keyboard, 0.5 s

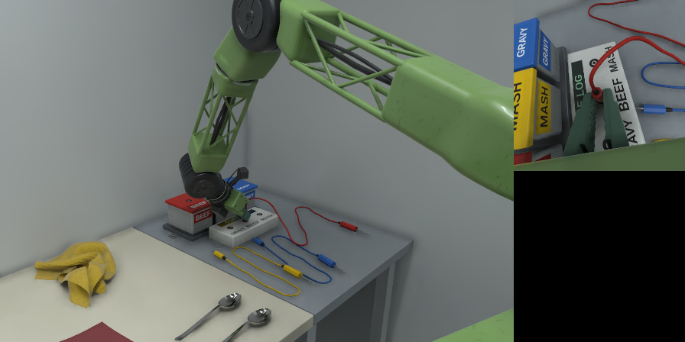R -14 617 1346, 46 70 54, 76 0 -65, 12. Base. Camera 662, 1 34 94, 100 -3 0

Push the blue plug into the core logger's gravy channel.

> a2 r2 s1 z17
